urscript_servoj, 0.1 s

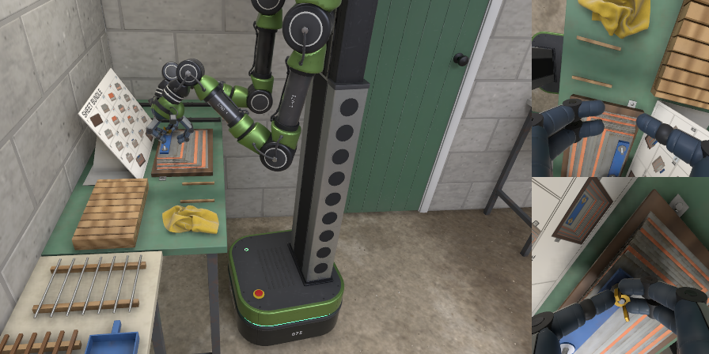R joints 9 -4 116 28 -88 139, 460 -232 854, -8 1 -100, -79 -62 6, 6, tips 0 -13 128, 12 7 130, -12 12 130. L joints -27 2 132 -19 -97 -160, 444 76 979, 1 0 -100, 100 3 1, 33, tips 0 25 129, 12 -24 131, -12 -24 130. Torso joints 622. Base. Camera 437 1182 1583, -22 -80 -56, -97 23 5
servoj([0.1626, -0.0642, 2.0233, 0.4871, -1.5278, 2.4227]) # right
rq_move(244) # right
set_thumb([0.000, -0.013, 0.128]) # right
set_index([0.012, 0.007, 0.130]) # right
set_middle([-0.012, 0.012, 0.130]) # right
servoj([-0.4701, 0.0429, 2.3015, -0.3232, -1.6978, -2.7878]) # left
rq_move(189) # left
set_thumb([0.000, 0.025, 0.129]) # left
set_index([0.012, -0.024, 0.131]) # left
set_middle([-0.012, -0.024, 0.130]) # left
set_torso([0.622])
set_base([0.000, 0.000, 0.0000])

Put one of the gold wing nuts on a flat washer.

servoj([0.1626, -0.0662, 2.0173, 0.4868, -1.5209, 2.4184]) # right
rq_move(255) # right
set_thumb([0.000, -0.010, 0.127]) # right
set_index([0.012, 0.005, 0.129]) # right
set_middle([-0.012, 0.007, 0.128]) # right
set_thumb([0.000, 0.026, 0.129]) # left
set_base([0.000, 0.000, -0.0002])
